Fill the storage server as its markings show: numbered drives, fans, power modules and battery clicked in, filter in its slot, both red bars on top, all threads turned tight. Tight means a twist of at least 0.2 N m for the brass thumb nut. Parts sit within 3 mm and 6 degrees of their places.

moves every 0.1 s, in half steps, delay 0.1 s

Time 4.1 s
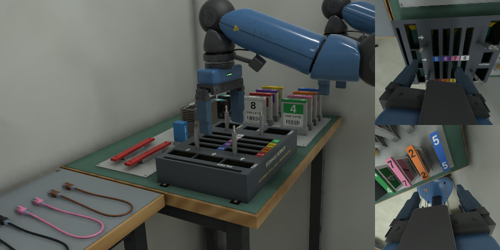C517 R599562517500600500572500570094e666527479 L513562447500600500572500570094e580524409

hold
R500494500 L500494500
R500480500e500482500 L500480500e500482500
R500468500e500466500 L500468500e500466500
R500466500e502462500 L502466500e502462500
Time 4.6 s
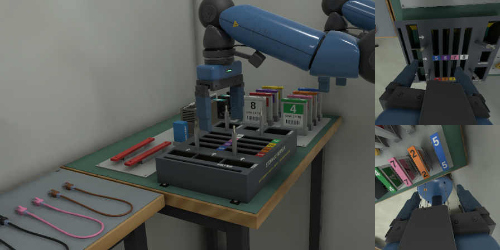C517 R599558517500600500572500570094e665523480 L513558447500600500572500570094e580520409

R502476498e502474500 L502476498e502474500
hold
L500498500
hold
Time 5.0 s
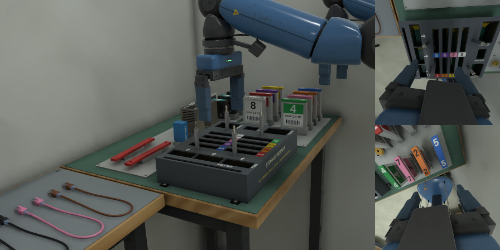C517 R599555517500600500572500570094e666520479 L513555447500600500572500570094e580517409

hold
hold
R494494500502490502500 L502486498500498502500
R488490502502476504490 L502472494502496506500
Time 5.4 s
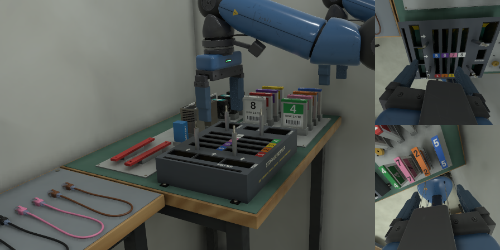C517 R598554517499600500569500572094e665520479 L513554447499600500571500570094e580517409

R476490502502458502500 L504462484506490512500
R464492504502440500500 L506454476510484518500
R456492504500428498500 L508450468512478520500
R454492504498422498500 L508448460512472518500
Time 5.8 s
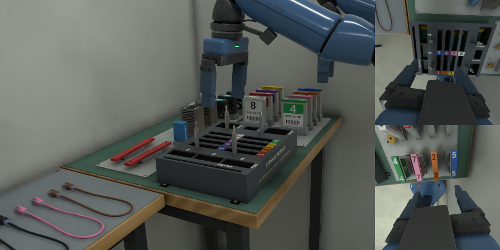C517 R591553518499600501534500594084e659518482 L515544442487599506563504578094e586519405

R454492504500420498500 L508450458512470516500
R454494504500420498500 L508452458512470516500
R452494504500422500500 L510458462512474514500
R452494506500422500500 L508466468512478512500
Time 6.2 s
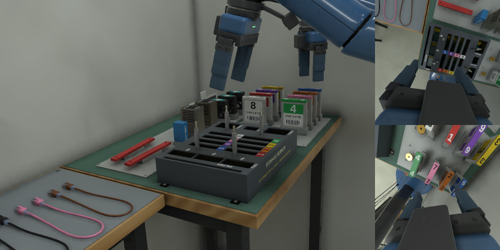C517 R581551518500600500474500596084e650514485 L517533433473596511544502590094e594521400

R458494504500428500500 L504482480508486508500
R464496504500436500500 L502496490502494504500
R476502502500456500500 L500502498500498502500
R488506502500478502500 L500502500
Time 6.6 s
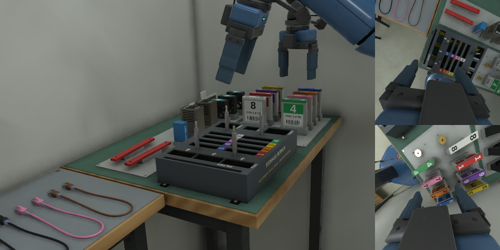C517 R573551519501600500433501574084e643511488 L517531430468594513537500593094e597521398

R494504502500492502500
hold
hold
hold
